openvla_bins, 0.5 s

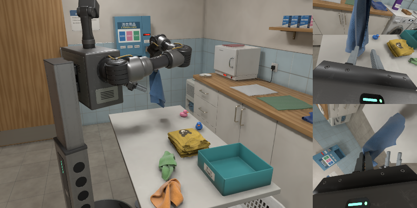R -2 -239 1699, 4 42 90, -12 90 -42, 4. L -82 -103 1733, 91 40 9, -6 34 -94, 35. Base. Camera 1533, -2 -94 -34

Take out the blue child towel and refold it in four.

128 128 128 128 128 128 0 147 137 131 128 128 128 75 128 128 128
